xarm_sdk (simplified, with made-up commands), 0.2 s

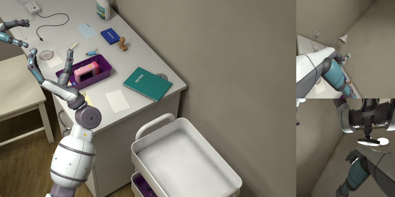R 521 26 556, 38 65 65, -92 20 33, 108, tips 21 -6 153, 30 122 154, 6 122 155. L 558 479 301, 90 -40 -18, -42 -90 -7, 119, tips 21 13 152, 30 -130 154, 6 -130 154. Camera 211 -972 1521, 38 52 -77, 83 -56 3
right.set_servo_cartesian([521.3, 25.6, 555.5, 27.1, 42.7, 96.7])
right.set_gripper_position(773)
right.move_thumb(21.4, -6.2, 153.2)
right.move_index(29.8, 122.4, 154.5)
right.move_middle(5.8, 122.4, 154.7)
left.set_servo_cartesian([558.5, 479.0, 300.8, -157.7, -78.7, -46.9])
left.set_gripper_position(850)
left.move_thumb(21.4, 13.5, 151.9)
left.move_index(29.9, -129.6, 153.6)
left.move_middle(5.8, -130.1, 154.5)

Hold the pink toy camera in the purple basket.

right.set_servo_cartesian([525.3, 64.8, 543.7, 48.4, 40.8, 113.5])
right.move_index(29.8, 122.2, 155.1)
right.move_middle(5.8, 122.6, 154.7)
left.set_servo_cartesian([558.4, 479.0, 300.8, -157.7, -78.7, -46.9])
